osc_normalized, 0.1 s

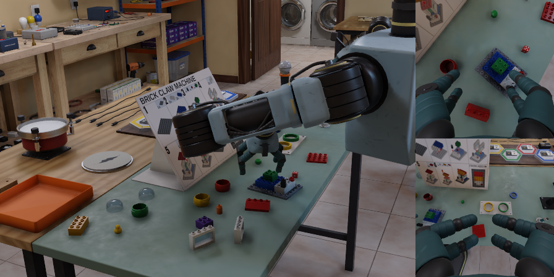R 442 -359 259, 66 22 -72, 31 -95 0, 20, tips 19 -18 109, 19 18 109, -19 18 109, -19 -18 109. L 431 -8 90, 33 -32 -89, -69 -72 0, 82, tips 19 48 131, 19 -50 131, -19 -49 131, -19 50 131. Base. Camera -382 1065 669, 64 -68 -35, -74 -67 -4

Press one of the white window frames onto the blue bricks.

[0.000, 0.000, 0.000, 0.000, 0.000, 0.000, 0.65, 0.000, 0.000, 0.000, 0.000, 0.000, 0.000, 0.000, 0.000, 0.000, 0.000, 0.000, 0.000, 0.026, 0.145, 0.012, -0.003, 0.014, 0.069, -0.22, 0.000, -0.027, -0.007, 0.000, 0.048, 0.003, 0.000, 0.039, -0.001, 0.000, -0.036, -0.001, 0.000, 0.000, 0.000]
